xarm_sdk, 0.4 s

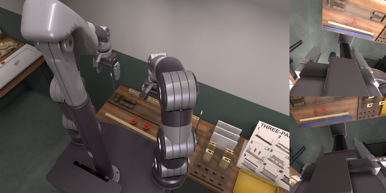R 285 -32 496, 0 0 -100, 0 -100 0, 94. L 356 259 473, 0 0 -100, 0 -100 0, 94. Base. Camera -258 -269 1276, 55 30 -78, 46 -89 -2
right.set_servo_cartesian([285.4, -32.3, 496.1, 179.9, 0.1, 0.0])
right.set_gripper_position(850)
left.set_servo_cartesian([355.9, 258.8, 473.2, 179.9, 0.1, 0.0])
left.set_gripper_position(850)
base.move(0.0, 0.0, 0.0)

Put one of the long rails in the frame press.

right.set_servo_cartesian([285.4, -31.6, 496.1, 180.0, 0.0, 0.0])
left.set_servo_cartesian([355.8, 259.5, 473.5, 180.0, 0.0, 0.0])
base.move(51.8, 94.9, 4.1)
